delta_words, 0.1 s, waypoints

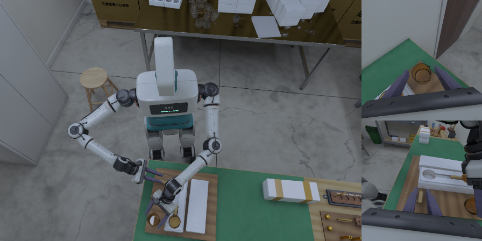R -117 1279 367, 76 64 -10, -13 0 -99, 27. L -144 1290 149, -44 77 -47, -73 0 68, 88. Base. Camera 1359, 0 86 51, 100 0 0

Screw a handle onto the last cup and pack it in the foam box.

R tipaway 0 L right 0 close 40 B500500500
